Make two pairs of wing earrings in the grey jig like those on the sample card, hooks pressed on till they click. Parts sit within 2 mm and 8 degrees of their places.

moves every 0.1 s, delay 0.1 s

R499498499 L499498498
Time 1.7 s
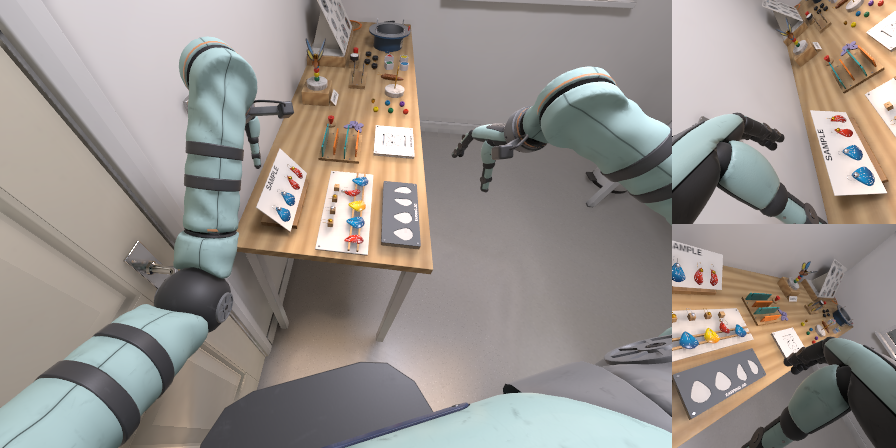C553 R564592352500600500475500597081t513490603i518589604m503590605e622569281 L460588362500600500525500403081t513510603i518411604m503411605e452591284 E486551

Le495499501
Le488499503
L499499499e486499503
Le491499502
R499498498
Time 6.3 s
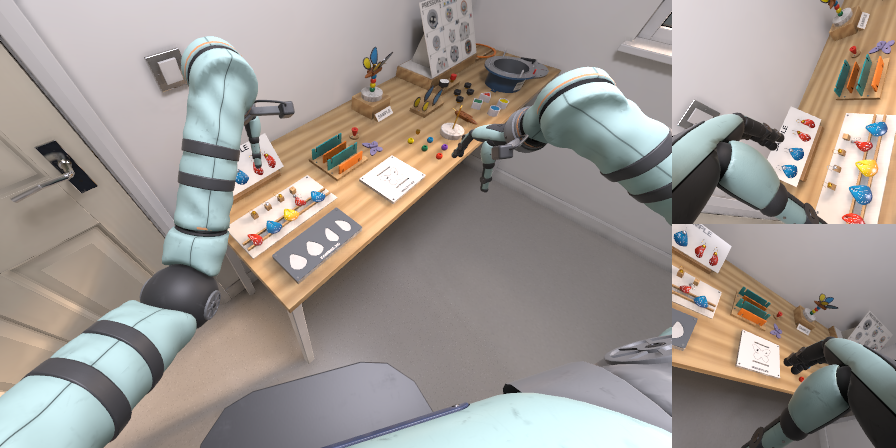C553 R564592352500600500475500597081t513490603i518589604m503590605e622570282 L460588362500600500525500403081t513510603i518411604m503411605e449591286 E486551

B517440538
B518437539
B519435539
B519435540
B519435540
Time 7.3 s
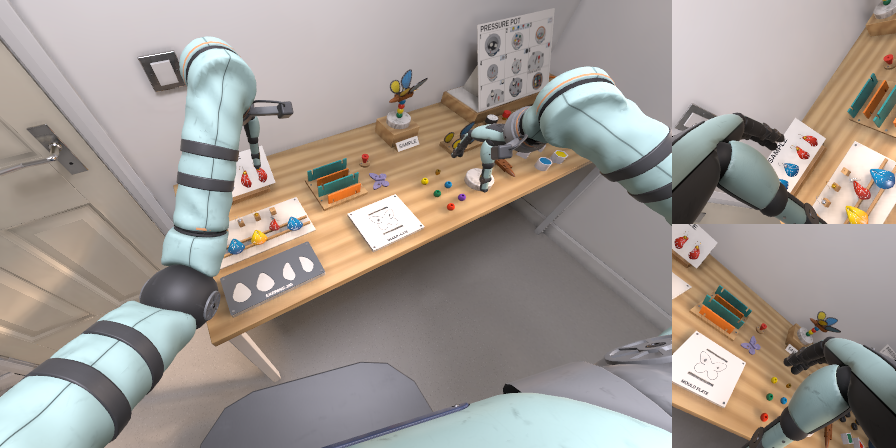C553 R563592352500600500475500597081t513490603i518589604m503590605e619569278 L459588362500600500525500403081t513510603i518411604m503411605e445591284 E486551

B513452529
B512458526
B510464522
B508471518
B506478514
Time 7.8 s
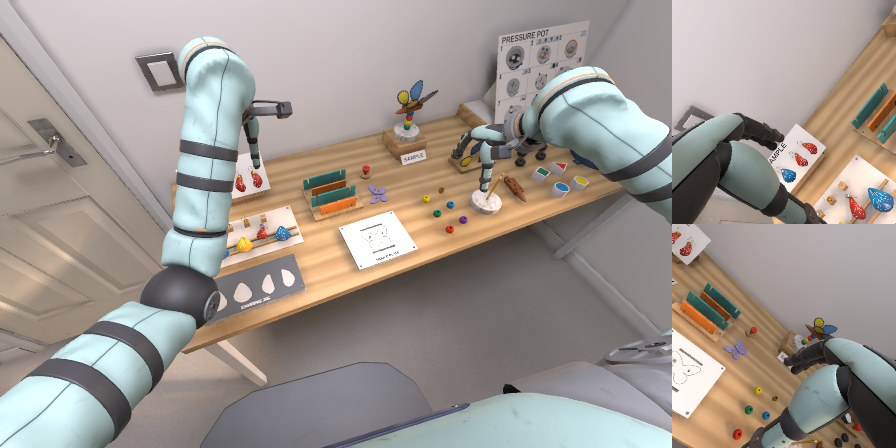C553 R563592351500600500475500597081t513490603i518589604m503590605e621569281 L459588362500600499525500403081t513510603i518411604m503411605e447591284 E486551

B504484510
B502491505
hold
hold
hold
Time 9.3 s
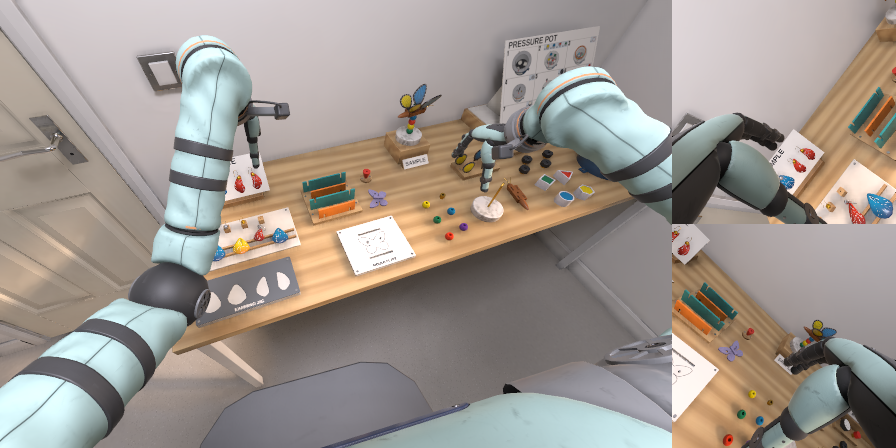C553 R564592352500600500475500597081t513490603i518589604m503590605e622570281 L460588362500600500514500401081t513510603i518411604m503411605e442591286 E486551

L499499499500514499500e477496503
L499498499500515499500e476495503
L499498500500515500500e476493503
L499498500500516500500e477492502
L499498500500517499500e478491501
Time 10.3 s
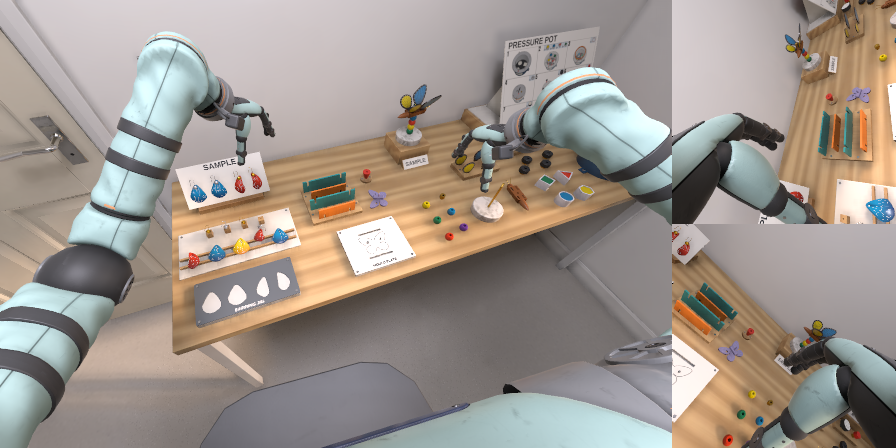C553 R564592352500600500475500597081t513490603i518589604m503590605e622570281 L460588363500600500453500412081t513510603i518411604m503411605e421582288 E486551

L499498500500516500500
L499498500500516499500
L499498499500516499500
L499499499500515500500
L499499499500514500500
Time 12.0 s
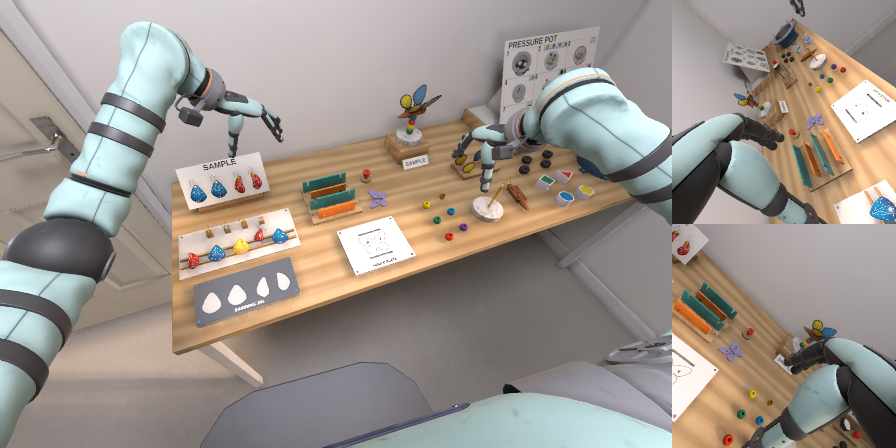C553 R564592352500600500475500597081t513490603i518589604m503590605e622570281 L459588364500600500416500445081t513510603i518411604m503411605e415571290 E486551

Le482477500
Le484475500
Le489478500
hold
hold
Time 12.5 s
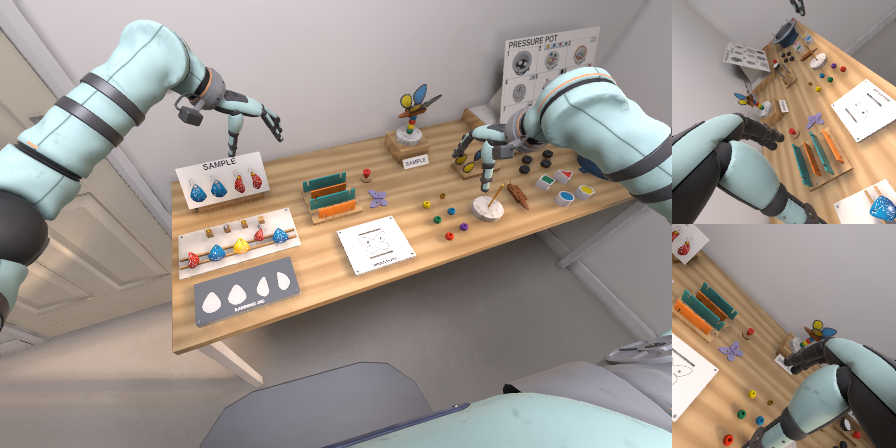C553 R564592352500600500475500597081t513490603i518589604m503590605e622570281 L459588364500600500416500445081t513510603i518411604m503411605e407560290 E486551

hold
hold
R499500499 L499500499
R499503499e503494500 L499504499e501504501
R500508499e505491499 L499509499e500511502
R500513498e505496500 L499514498e499519503
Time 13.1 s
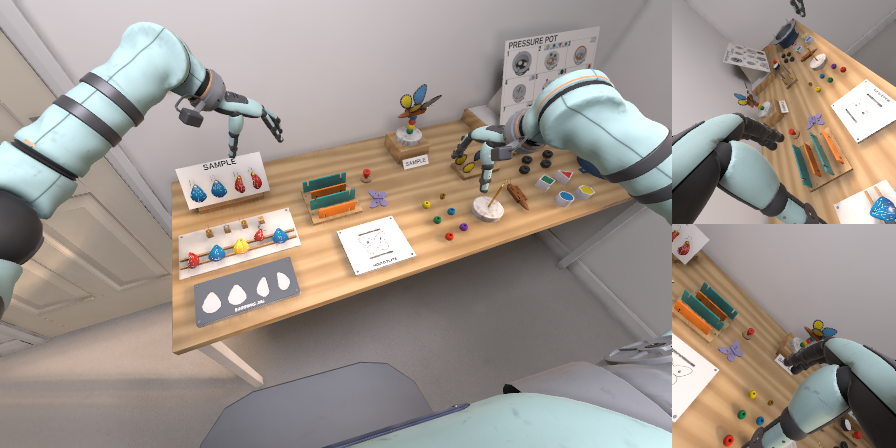C553 R564593352500600500475500597081t513490603i518589604m503590605e623568281 L459589364500600500416500445081t513510603i518411604m503411605e407560290 E486551

R499518499e504500500 L499518499e499523504
R499522499e503503500 L499522499e499525504
R499521499500500500500e502505500 L499523499e498524503
R499519499e501507501 L500520498499500500500e498522504
R500519498e501508501 L500519498e498523504
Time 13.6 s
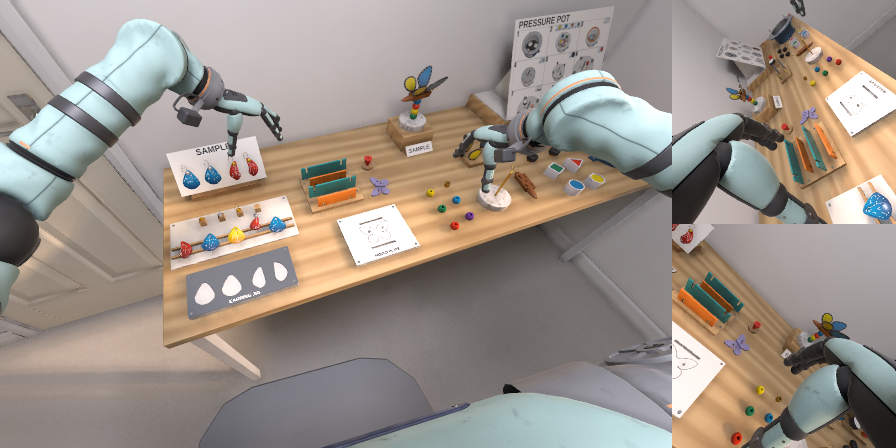C554 R565594349500600500475501597081t513490603i518589604m503590605e626558277 L460590361500600500416500445081t513510603i518411604m503411605e407562287 E486551

R500517498e501509501 L499518499e497523504
R499517499500500500500e500509502 L499517499e496522504
R499519499e500509502 L499519499e496523504
R500519499e500509501 L499520499e496524504
R500518498e500510501 L499518498e495523504
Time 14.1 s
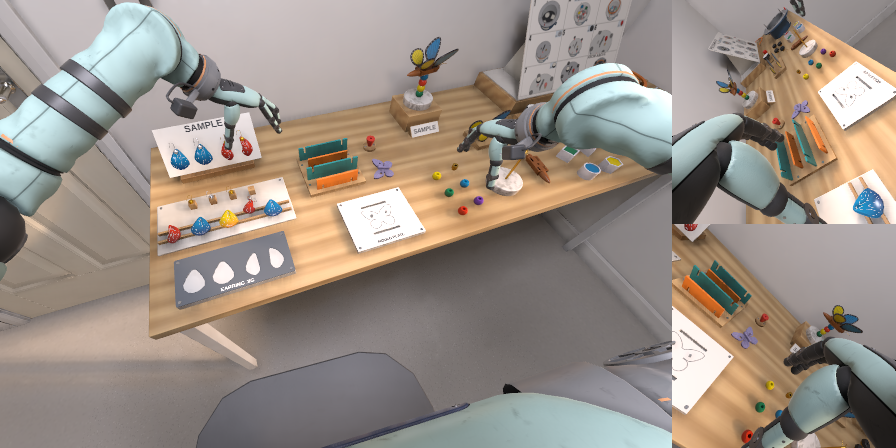C557 R566593343500600499475501597081t513490603i518589604m503590605e628549271 L462589356500600499416499445081t513510603i518411604m503411605e405564284 E486551

R499518498e499511502 L499518498e495523505
R499519498e499515503 L499519499e495523505
R499518498e500519502 L500519499e495523506
R500519499e500523502 L500520499e495524506
R500520499e500526503 L499520499e494524506
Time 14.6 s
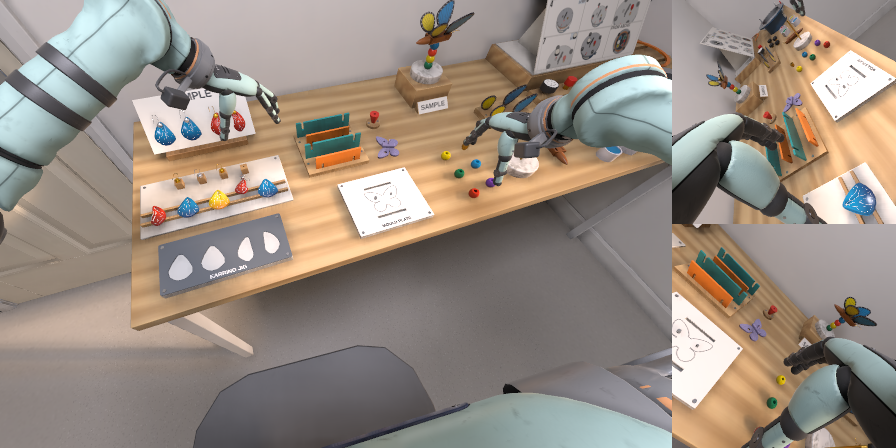C560 R568591337500600499475501597081t513490603i518589604m503590605e629545265 L464587350500600499416499445081t513510603i518411604m503411605e404563281 E486551

R500520498e500529503 L499519498e494524506
R500518498e500529502 L499518498e494523506
R500517498e500528503 L499517499e494522506
R499518498e500528503 L500518498e494522507
R499519498e500529503 L500519498e493523507
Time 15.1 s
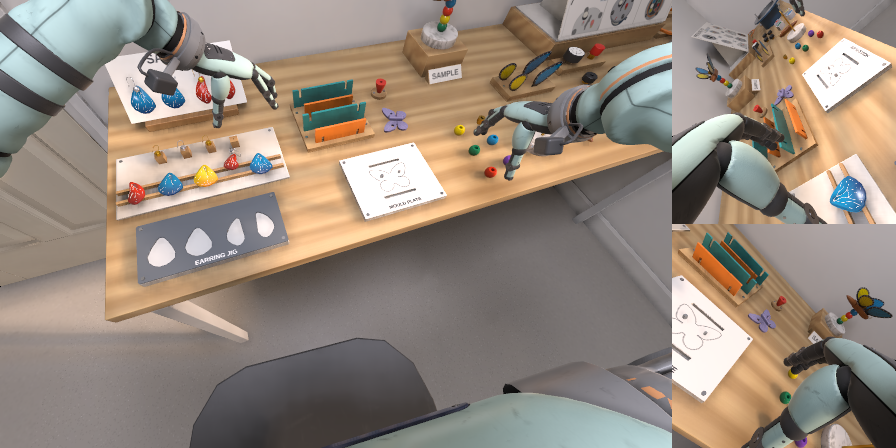C563 R570588330500600499476501597081t513490603i518589604m503590605e632546258 L466584343500600499416499446081t513510603i518411604m503411605e402560277 E486551

R500517498e500530503 L499517498e493522508
R500512498e499529503 L499512498e493519508
R500507498e499521503 L500507498e495513507
L500502498501500500500e497505503
L500498498
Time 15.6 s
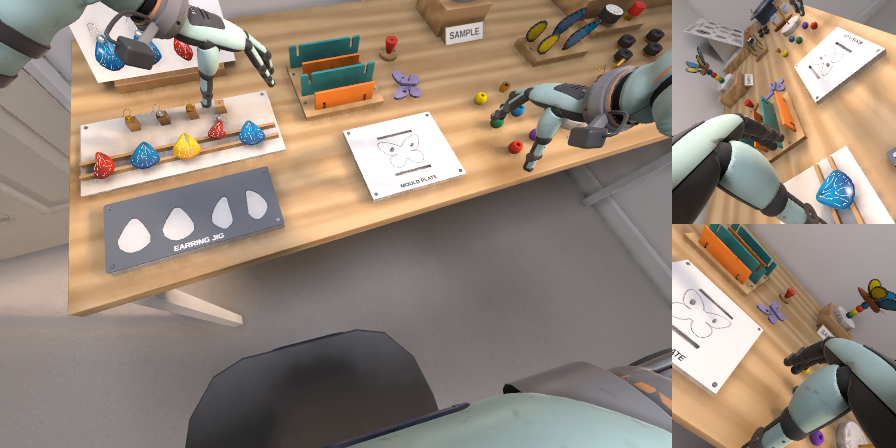C567 R573581320500600499476501597081t513490603i518589604m503590605e634547248 L468577334500600499416499446081t513510603i518411604m503411605e400554272 E486551

R500498497501500500500 L499498497
hold
hold
R499500500
E507496
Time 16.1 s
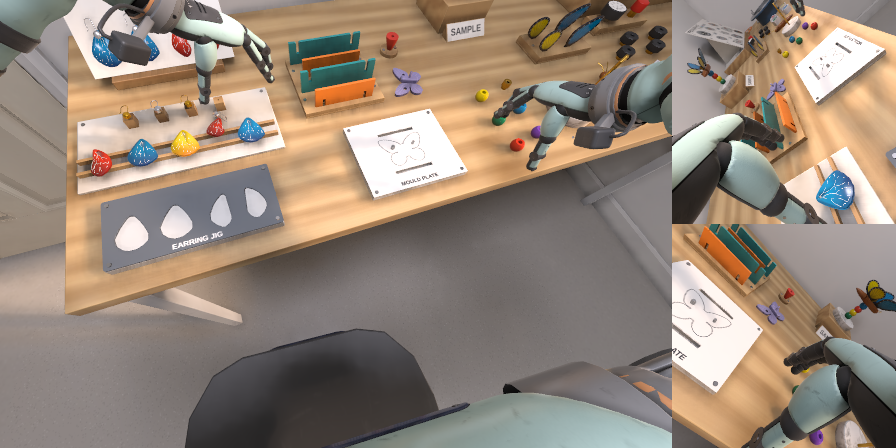C566 R573581321500600500476500597081t513490603i518589604m503590605e634547249 L468577334500600500416500446081t513510603i518411604m503411605e400554273 E486551

E529483
E558467
E579455
E579455
E557468
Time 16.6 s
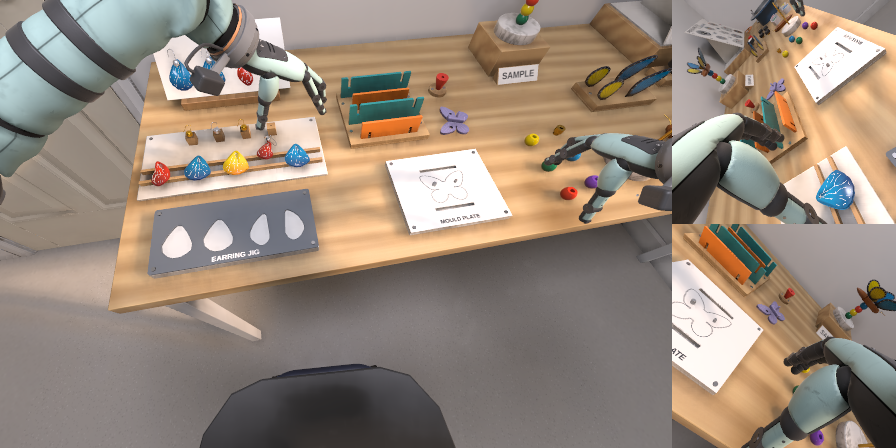C559 R592583299500600500499500600081t513490603i518589604m503590605e635549215 L493579336500600500406500467081t513510603i518411604m503411605e412556292 E500543

R499499499
hold
hold
hold
hold
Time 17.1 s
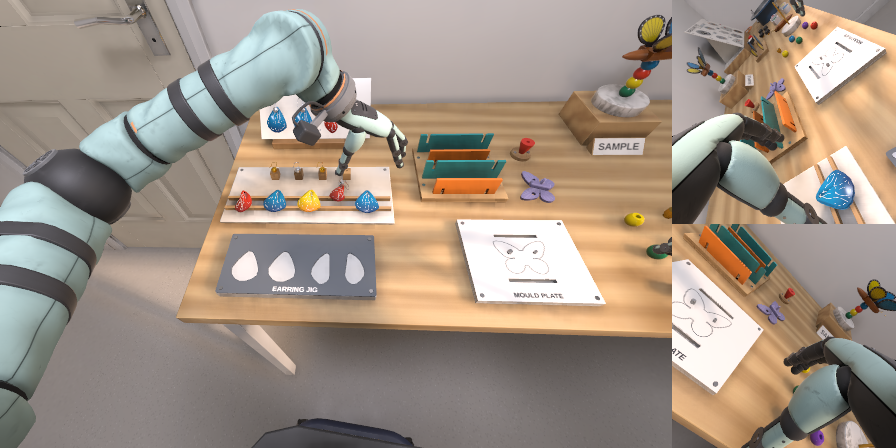C554 R601585283500600500514500599081t513490603i518589604m503590605e631551194 L509581335500600500402500481081t513510603i518411604m503411605e423558303 E509538

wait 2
Lm500503500
Li498500500m500520498
Li496500500m500543483
Li496500500m501548463
Li497500500m502532462
Lm502513475
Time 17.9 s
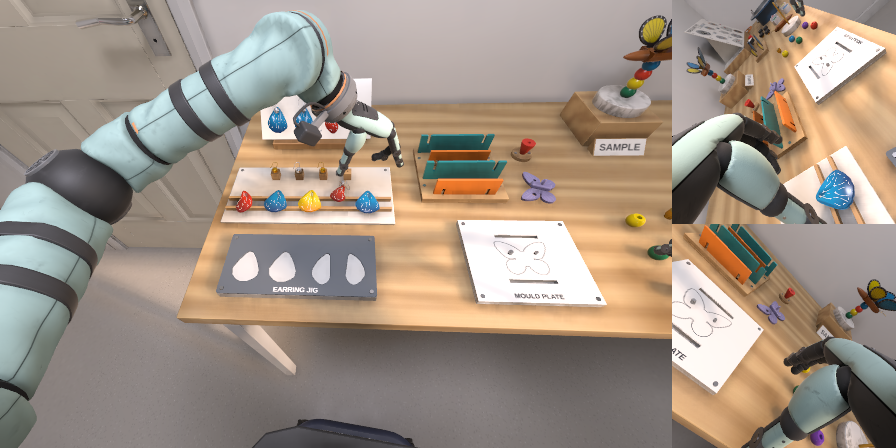C554 R601585283500600500514500599081t513490603i518589604m503590605e631551194 L509581335500600500402500481064t513510603i514411604m504458582e423558303 E509538

hold
Lm500501495
L499499499t500499500i500501500
L499506498t500493501i500506501
L498516497t500490499i499511496
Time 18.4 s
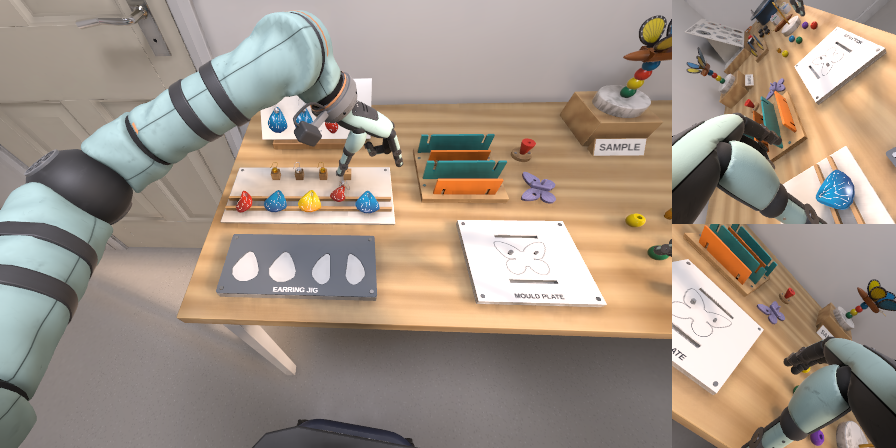C554 R601585283500600500514500599081t513490603i518589604m503590605e631551194 L509581335500600500402500481059t513510603i513412604m505463563e423558303 E509538

L498527496t500487494i499515489
L498535496500499499500t500487488i500513487
L498532497t500489492i500505497
L498524498t500487497i501510499m500500498
L499514498t500500497i500501497m501500500
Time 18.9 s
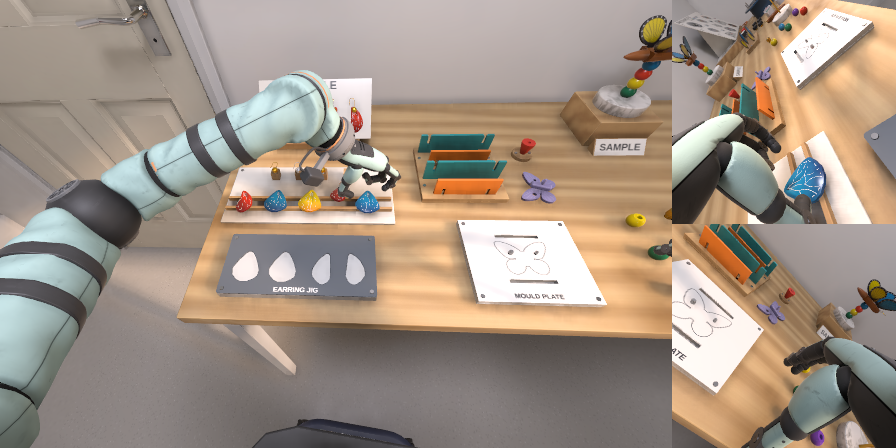C554 R601585283500600500514500599081t513490603i518589604m503590605e631551194 L509597333500600500402500480032t513491595i513429595m505464562e421567300 E509538

Lt500498498i500502499
Lt501489497i502510498m500500499
Lt500503498i500498498m500500501
Lt500498498i500502498m499500500
Lt500507498i499492498m500500501
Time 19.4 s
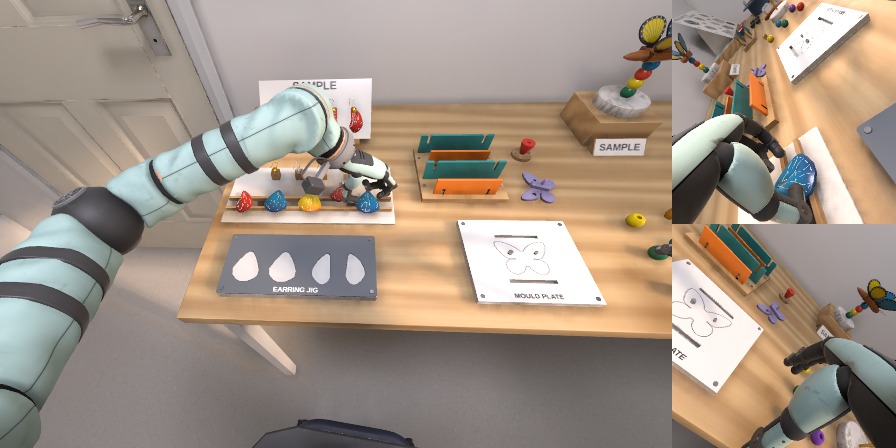C554 R601585284500600500514500599081t513490603i518589604m503590605e631551194 L509600333500600500402500480022t513485593i514437593m505464562e421570300 E509538

L498498499
L498497499t499504499
hold
hold
hold
L499505499
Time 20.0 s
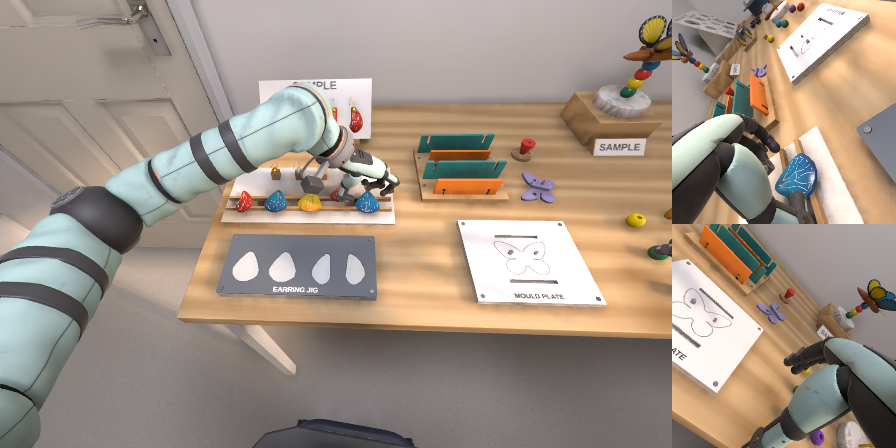C554 R601585284500600500514500599081t513490603i518589604m503590605e631551194 L508599333500600500402500480031t513490591i513431591m505464562e420570300 E509538

L499512500500499500500
L499511500
L499507499
L499503499
L499500499
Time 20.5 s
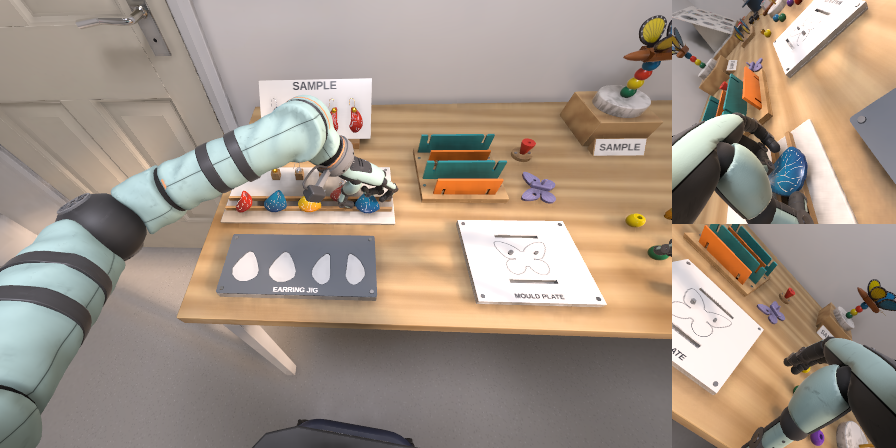C554 R601585283500600500514500599081t513490603i518589604m503590605e631551194 L508604333500600500402500479031t512490591i513431591m505464562e420572299 E509538

hold
Lt501500500
Lt501498500i500503500
Lt501495500i500505500
hold
Lt501495500i501505500
Lt501496500i501505500
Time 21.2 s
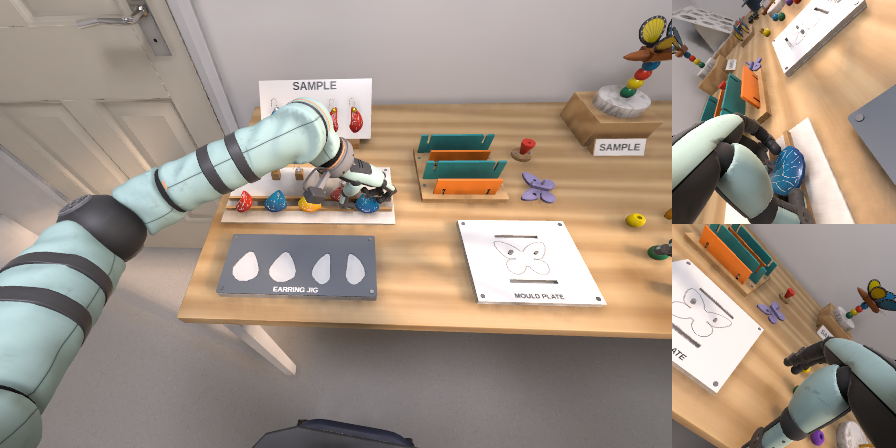C554 R601585284500600500514500599081t513490603i518589604m503590605e631551194 L508605333500600500402500479026t513487591i513435591m505464562e420572299 E509538

Li501505500
Lt500501500i500501500
Lt500499499i500502499m500500498
L499499499m500500497
L496494496t500497499i500503499
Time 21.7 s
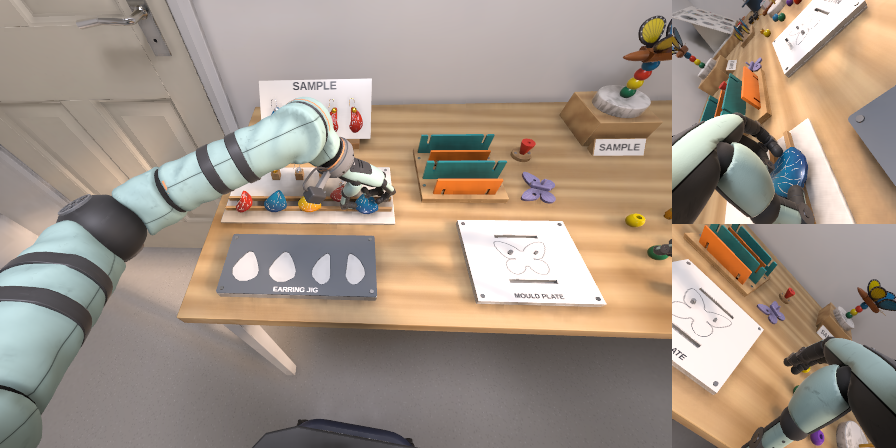C554 R601585284500600500514500599081t513490603i518589604m503590605e631551194 L508605333500600500402500479022t514486590i514438591m505463561e420572299 E509538

L491489492m500500497
L480487482m500500497
L470487473
L464490467m500500498
L461493464
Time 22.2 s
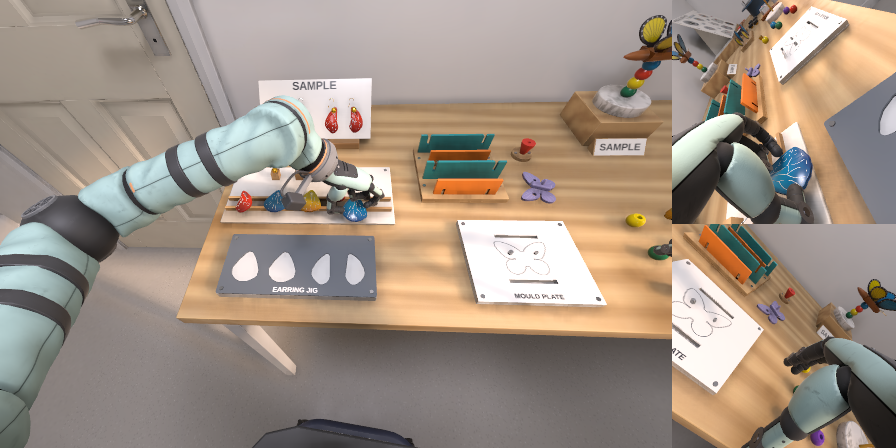C554 R601585283500600500514500599081t513490603i518589604m503590605e631551194 L501600326500600500402500479021t514485590i514438591m505463557e411570296 E509538

L459496463
L460499463
L463501465
L467503469
L475506477
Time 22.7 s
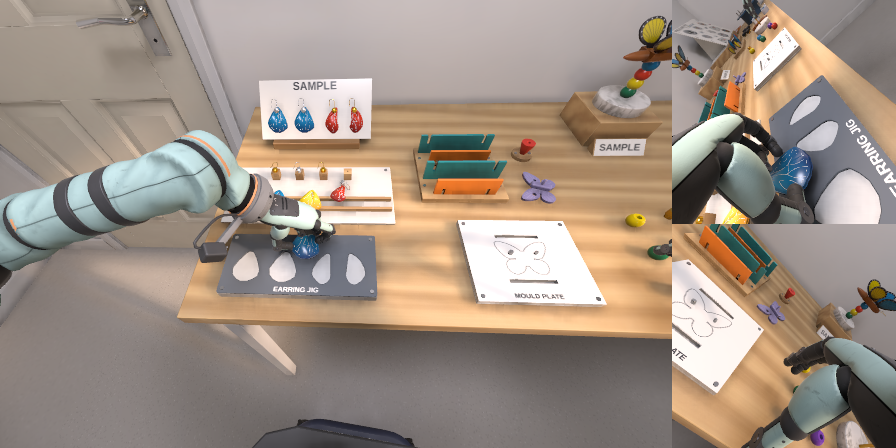C554 R601585284500600500514500599081t513490603i518589604m503590605e632551194 L478599305501600501402501479021t514484590i514438591m505463556e384564279 E509538

L484507485
L492504493
L497501498
L499499499
hold
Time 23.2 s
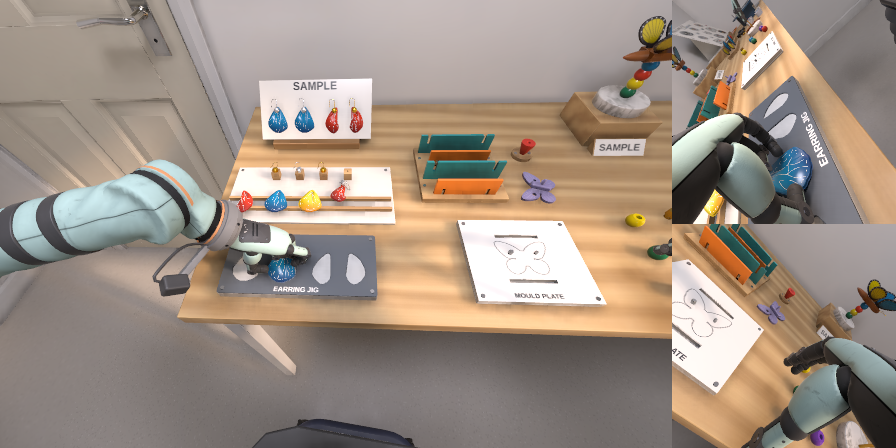C554 R601585284500600500514500599081t513490603i518589604m503590605e632551194 L472602300500600500402500479021t514484590i514438591m505463556e380563274 E509538

hold
L500501501
L500503502
L499504501
L499503500t500498499i501504499
Lt500498500i500503500
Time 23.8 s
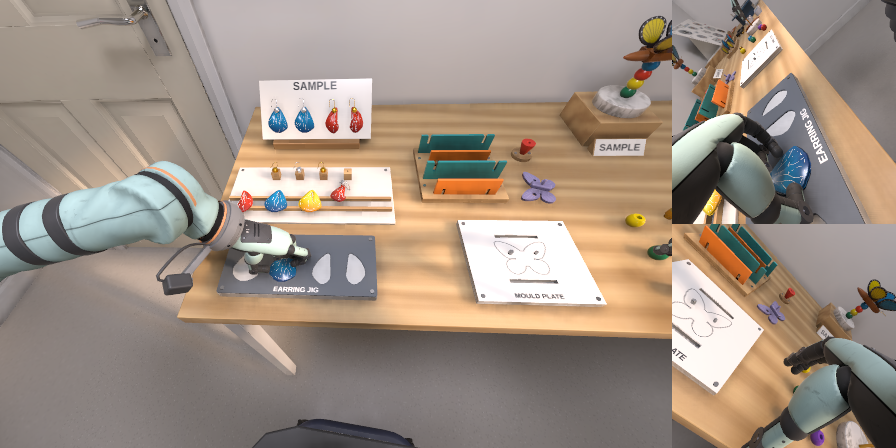C554 R601585284500600500514500599081t513490603i518589604m503590605e632551194 L472604301500600500402500479019t514483590i514440590m505463556e380564274 E509538

L500500500t500499501i500501501m500500506
Lt500496501i500504501
L499499499t501496501
Lt501495500i501504501
Lt501499500i500500501
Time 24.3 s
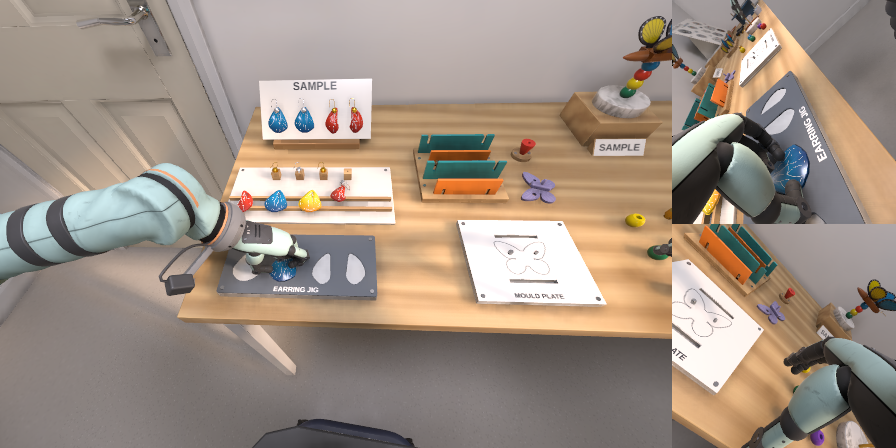C554 R601585284500600500514500599081t513490603i518589604m503590605e632551194 L472604301500600500402500479012t514479591i515445591m505464562e380564274 E509538

L500498500t499509500i498488500
L500497499t497514500i497481499
L500496499t498512500i498480498
L499495499t499506500i499491499
L498491503i500500501
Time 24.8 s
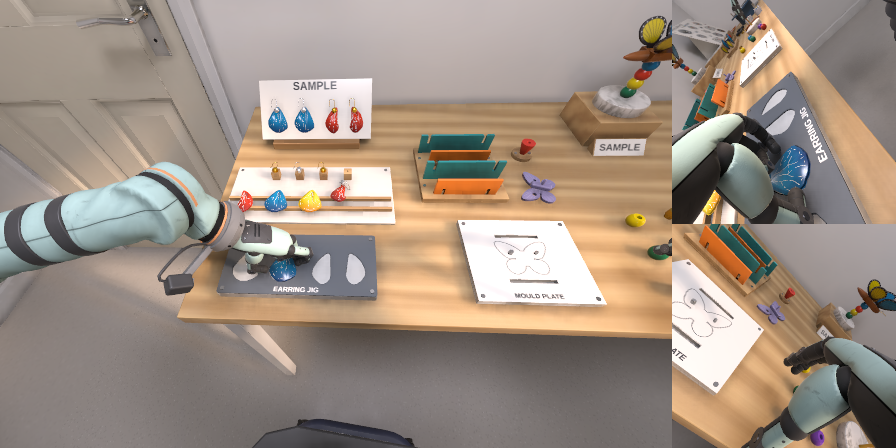C554 R601585284500600500514500599081t513490603i518589604m503590605e632551194 L472603301500600500402500479032t512490591i513427590m505463562e380563274 E509538

L498486507i500504501
L496485519
L493486533i500502500
L490489543
L489494547
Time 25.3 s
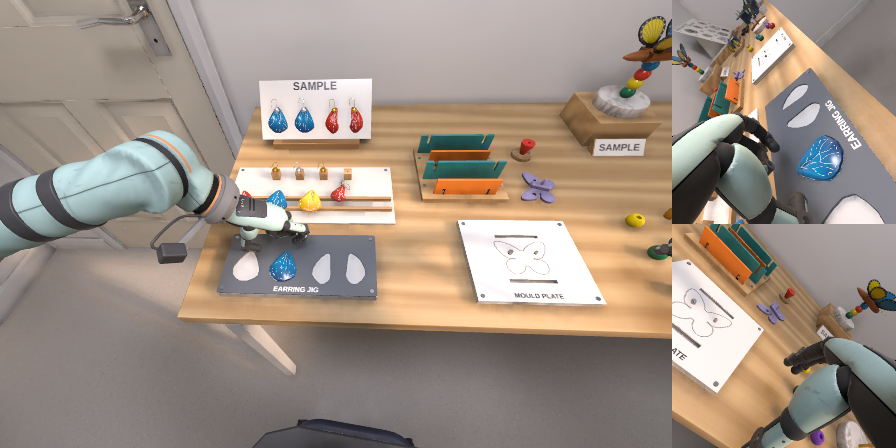C554 R601585284500600500514500599081t513490603i518589604m503590605e632551195 L471597310500600500402500479031t512491591i513430591m505463562e381560277 E509538

L490499545
L490502541
L492506531
L495508520
L497506510
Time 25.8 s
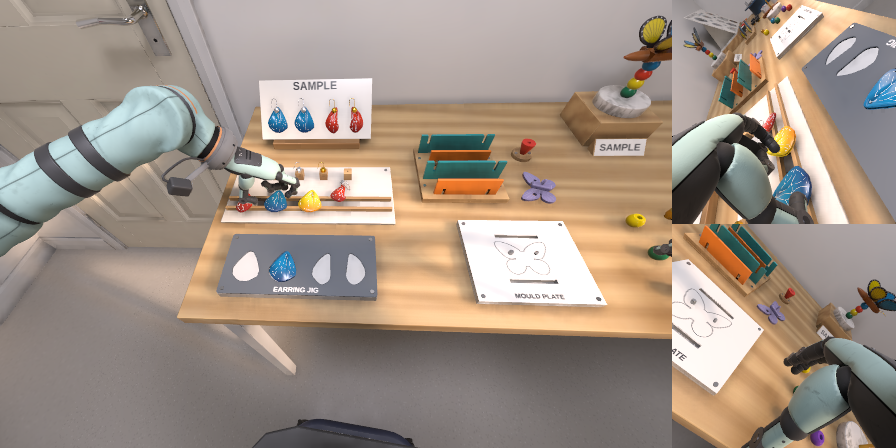C554 R601585284500600500514500599081t513490603i518589604m503590605e632551194 L465597332501600499402500479031t512491591i513431591m505463562e388563282 E509538

hold
hold
hold
hold
L500506499
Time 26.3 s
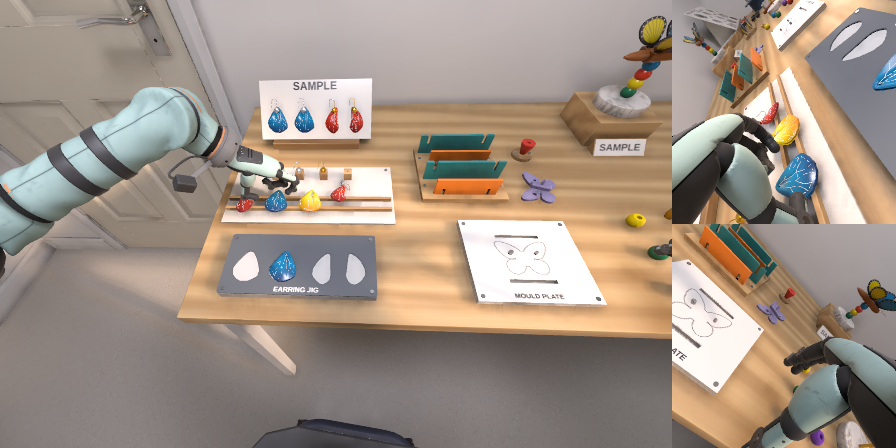C554 R601585284500600500514500599081t513490603i518589604m503590605e632551194 L465599335500600500402500479031t512491591i513431591m505463562e389564283 E509538

L500512499
L500511499
L500508499
L499504499
hold
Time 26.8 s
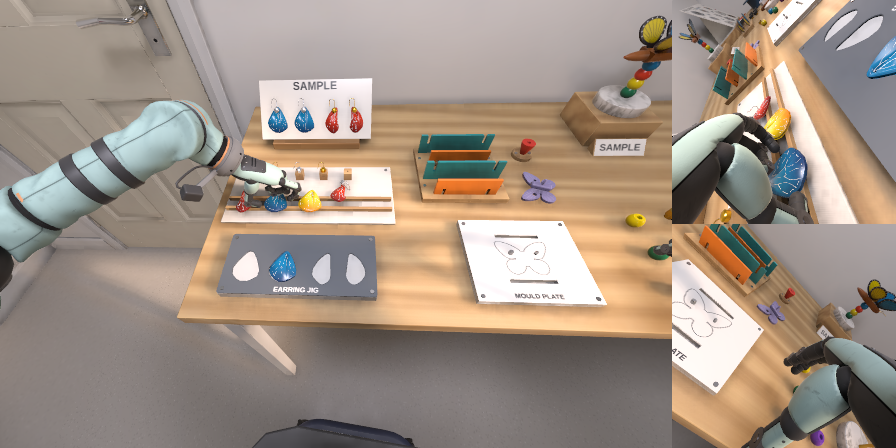C554 R601585284500600500514500599081t513490603i518589604m503590605e632551194 L465605335500600500402500479031t512491591i513431591m505463562e389567283 E509538

hold
Lt501500500
Lt501498500i500503500
Lt501495500i501505500
hold
Lt501494500i501505500
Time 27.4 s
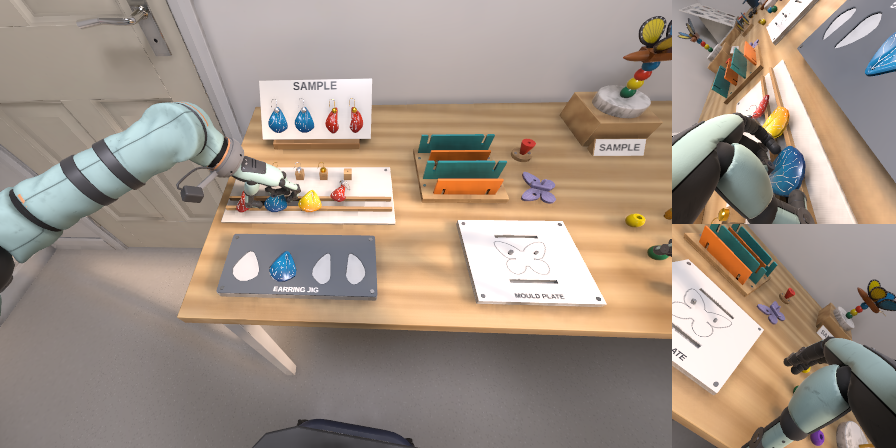C554 R601585284500600500514500599081t513490603i518589604m503590605e632551194 L465605335500600500402500479026t513487591i513435591m505463562e389567283 E509538

Li501505500
Li501505500
Lt500501500i500501500
Lt500499499i500502499m500500498
Lm500500497
L499494496t500497499i500503499
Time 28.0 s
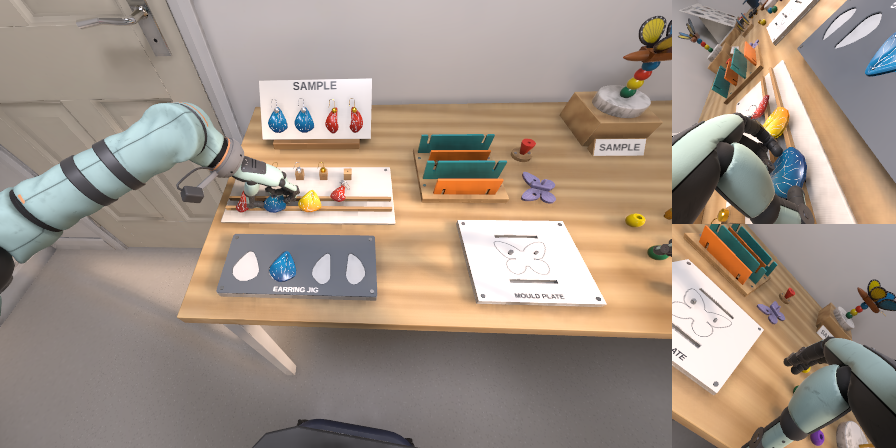C554 R601585284500600500514500599081t513490603i518589604m503590605e632551194 L465605335500600500402500479023t513485590i514437591m505463561e389567283 E509538

L497488489m500500497
L494485476i500503500m500500497
L491486464
L490490454t500498500m500500498
L489495450i501504499
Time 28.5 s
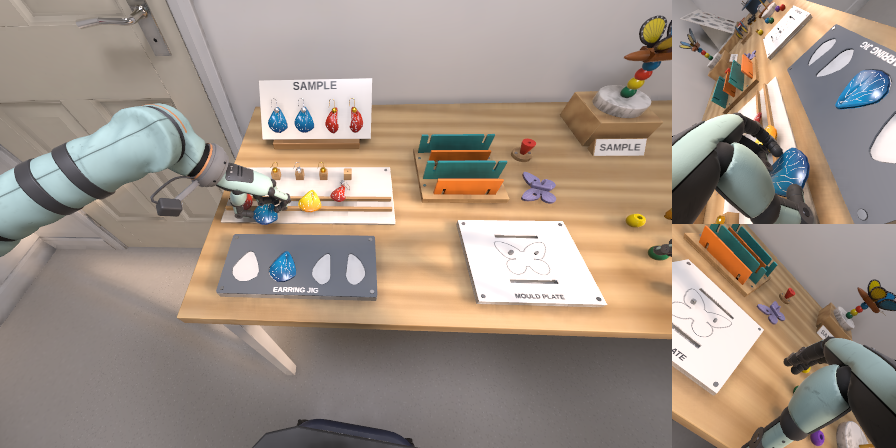C554 R601585284500600500514500599081t513490603i518589604m503590605e632551194 L462599323500600501402500479022t513484590i514437592m505463557e383562277 E509538

L489499453
L490502458
L493506469
L496508480
L498505490
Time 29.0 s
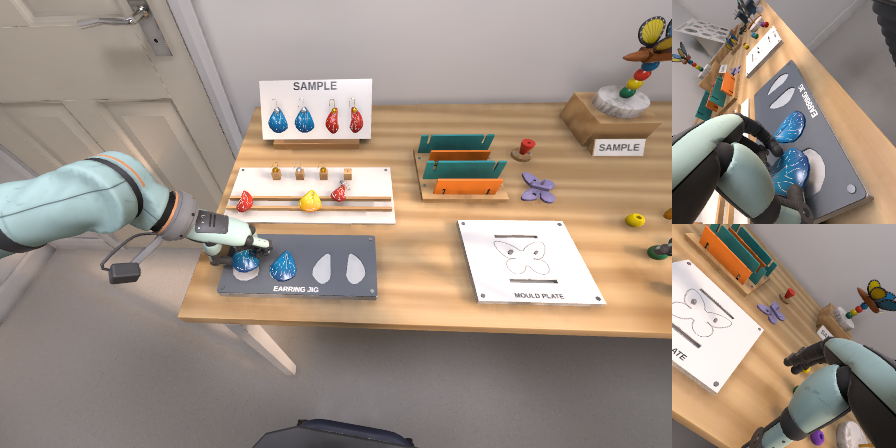C554 R601585284500600500514500599081t513490603i518589604m503590605e632551195 L458601302500600501402500479022t513485591i514438592m505463556e372553263 E509538

hold
L499499499
hold
hold
L500501500
L500503500
